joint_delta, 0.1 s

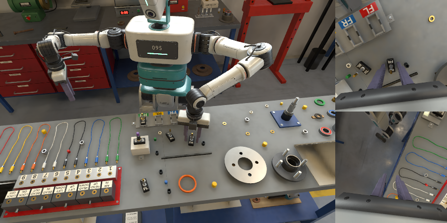R joints 90 82 -69 115 99 -108 96, 359 -403 142, 0 0 -100, 88 48 0, 34. L joints 111 42 -119 105 -78 72 -125, 452 207 24, 0 0 -100, 3 100 0, 42. Torso joints 351. Base. Camera 1007 204 797, -67 -13 -73, -16 99 -3

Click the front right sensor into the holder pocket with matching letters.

L499501500501498499500460 B500500500
